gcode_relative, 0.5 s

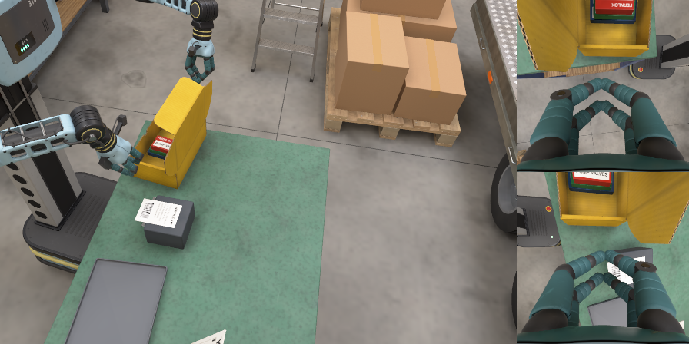R 494 -214 188, 16 29 -94, 99 0 17, 0, tips 18 -3 129, 19 10 131, -19 7 130, -19 -6 130. L 519 217 167, 0 -35 -94, -100 0 0, 0, tips 19 3 129, 19 -7 130, -19 -6 130, -19 3 130. Base. Camera 995 -855 1135, -14 61 -78, 96 29 6

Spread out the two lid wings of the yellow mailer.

T1 G91 G1 X67.3 Y-0.6 Z-5.6 A2.0 B6.0 C0.6 S0.0
T1 M100 (middle) 0.0 -1.2 0.7
T2 G91 G1 X47.6 Y-2.1 Z9.7 A-0.2 B-0.2 C-0.1 S0.6
T2 M100 (thumb) 0.0 15.0 8.2
T2 M100 (index) 0.0 -22.4 13.0
T2 M100 (middle) 0.0 -22.5 13.1
T2 M100 (ring) 0.0 21.8 14.1
